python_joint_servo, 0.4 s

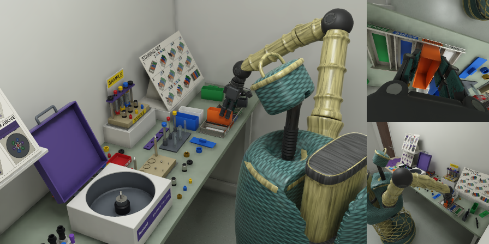R joints 162 33 0 116 -29 -38 -14, 659 -359 875, 17 21 -96, -40 91 13, 43. Torso joints 432. Base. Camera -598 977 1922, 66 -55 -52, -65 -76 -2
arm.servo_j([2.819, 0.583, 0.006, 2.031, -0.507, -0.662, -0.241])
arm.gripper.move(0.043)
torso.move(0.432)
base.move(0.000, 0.000, 0.000)

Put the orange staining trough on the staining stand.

arm.servo_j([2.819, 0.499, -0.021, 2.075, -0.547, -0.573, -0.199])
arm.gripper.move(0.037)
